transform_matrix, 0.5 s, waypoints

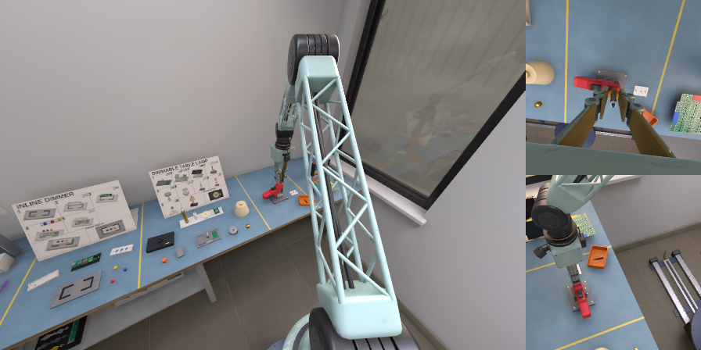R 811 -360 161, 0 0 -100, 0 -100 0, 26. Camera 57 169 866, 71 -38 -59, -47 -88 0
matrix: 1.000 -0.002 -0.002 0.811 -0.002 -1.000 -0.001 -0.360 -0.002 0.001 -1.000 0.161; gripper: 0.026

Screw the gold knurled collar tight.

matrix: 0.969 -0.248 -0.003 0.811 -0.248 -0.969 0.000 -0.360 -0.002 0.001 -1.000 0.161; gripper: 0.040
